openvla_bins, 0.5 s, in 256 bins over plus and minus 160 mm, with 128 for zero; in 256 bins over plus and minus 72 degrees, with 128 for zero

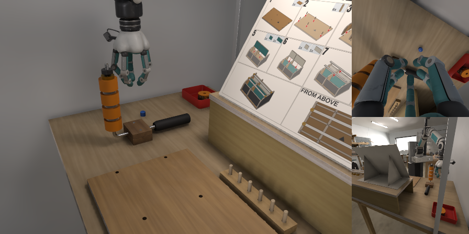R -129 -115 911, 0 89 45, 100 0 0, 31, tips 0 -24 146, 23 -7 147, 14 19 146, -14 19 146, -22 -8 146. Base. Camera 455, 0 -89 -45

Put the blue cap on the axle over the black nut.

138 179 185 128 118 123 51 128 128 128 128 128 128 128 128 128 128 128 128 128 128 128 128 128 128
